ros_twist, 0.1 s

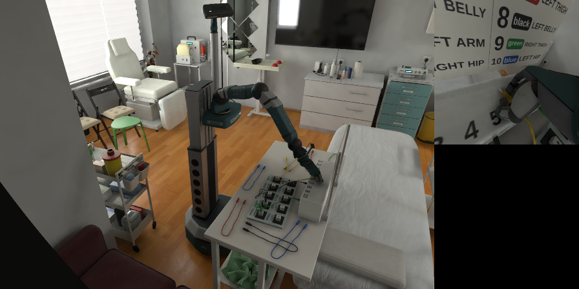R 749 -264 973, 37 26 -89, 58 -81 0, 8, tips 19 29 107, 19 61 107, 7 44 65. Base. Camera 770 -1611 1915, -37 79 -49, 91 41 -3

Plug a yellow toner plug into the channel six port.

twist: {linear: {x: 0.002, y: -0.002, z: -0.005}, angular: {x: 0.00, y: 0.00, z: 0.00}}
gripper: {position: 0.009}
thumb: {thumb_x: 0.000, thumb_y: 0.000, thumb_z: 0.000}
index: {index_x: 0.000, index_y: 0.000, index_z: 0.000}
middle: {middle_x: 0.000, middle_y: 0.000, middle_z: 0.049}
cmd_vel: {linear: {x: 0.000, y: 0.000}, angular: {z: 0.00}}
